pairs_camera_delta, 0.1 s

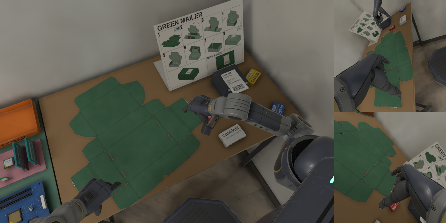R 106 28 845, 0 47 88, -74 -59 32, 64, tips 15 -9 124, 15 98 125, 6 43 74, -10 40 66, -21 39 60. L -191 281 729, 5 41 91, -58 76 -30, 65, tips 15 9 124, 15 -98 125, 6 -44 75, -10 -40 66, -21 -39 60. Base. Camera 883, -1 -47 -88

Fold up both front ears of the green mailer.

R: position x=+3 y=+12 z=+8 rotation rx=+0.1 ry=-9.4 rz=-14.4 grip=-15 thumb thumb_x=+0 thumb_y=+11 thumb_z=+0 index index_x=+0 index_y=-13 index_z=-9 middle middle_x=+0 middle_y=+0 middle_z=+0 ring ring_x=+0 ring_y=+0 ring_z=+0 little little_x=+0 little_y=+0 little_z=+0 | L: position x=+1 y=+4 z=+7 rotation rx=+0.0 ry=+0.0 rz=+0.0 grip=-15 thumb thumb_x=+0 thumb_y=-11 thumb_z=+0 index index_x=+0 index_y=+13 index_z=-9 middle middle_x=+0 middle_y=+0 middle_z=+0 ring ring_x=+0 ring_y=+0 ring_z=+1 little little_x=+1 little_y=+0 little_z=+0 | base forward=+0 left=+0 turn_left=+0.0
